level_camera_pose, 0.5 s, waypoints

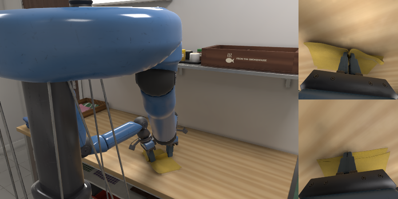R 102 704 1202, -2 100 -1, 44 0 -90, 2. L 2 701 1154, 25 96 11, -42 0 91, 10. Base. Camera 724, -1 30 95, 100 2 0
R525676550498600499544500410002 L501675538525596511458500591010 B500500500

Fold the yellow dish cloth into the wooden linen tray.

R525672550498600499544500410001 L500671538525596511458500591006
